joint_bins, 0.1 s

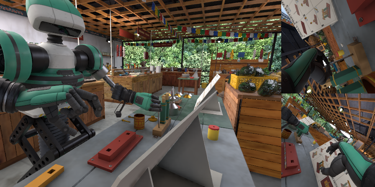R joints -8 58 21 122 108 -48 -44, 460 -241 197, 37 45 -81, 52 62 59, 56, tips 15 12 124, 24 82 125, 6 83 125, -10 40 66, -21 39 60. L joints 33 36 -53 123 -29 -80 -7, 533 170 128, 60 74 -30, -77 63 -1, 0, tips 18 -37 105, 19 -53 107, 7 -43 66, -9 -40 58, -21 -39 53. Torso joints 237. Base. Camera 730 -495 336, -41 89 -19, 91 42 1

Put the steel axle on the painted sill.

128 128 128 128 128 128 128 150 128 128 128 128 128 128 128 128 128 128 128 128 128 128 128 129 128 129 130 130 127 126 1 128 128 128 128 128 128 128 128 128 128 128 128 128 128 128 128 128 128 128
